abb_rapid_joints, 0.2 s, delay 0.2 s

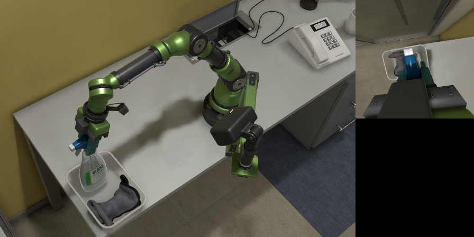R joints -34 32 15 63 -31 79 -22, 411 389 259, 21 23 -95, 73 -68 0, 31. Camera 119 1077 1404, 3 -59 -81, -99 -13 6
MoveAbsJ [-34.0,32.3,15.3,63.4,-30.7,79.2,-21.9], vmax, fine, tool0;
g_MoveTo 30.9;

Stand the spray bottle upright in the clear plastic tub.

MoveAbsJ [-33.3,32.5,15.5,68.4,-29.0,73.1,-19.4], vmax, fine, tool0;
g_MoveTo 0.0;
